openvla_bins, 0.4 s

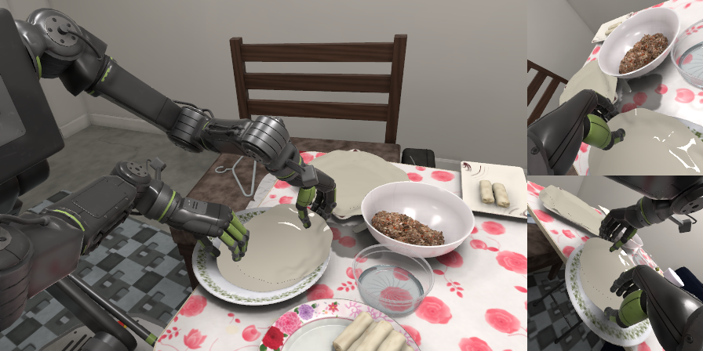R -71 140 732, 29 81 51, 96 -25 -15, 29, tips 15 25 124, 21 69 125, 4 69 125, -12 70 122, -28 72 109. L 102 89 771, 1 87 50, -86 26 -44, 18, tips 15 -30 124, 21 -64 125, 4 -62 126, -12 -63 122, -28 -65 109. Camera 525, -9 -84 -53

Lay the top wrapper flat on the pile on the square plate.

128 128 128 128 128 128 83 128 128 128 128 128 128 128 128 128 128 128 128 128 128 128 129 125 127 128 126 129 11 127 124 128 128 133 128 128 134 128 128 133 128 128 133 128
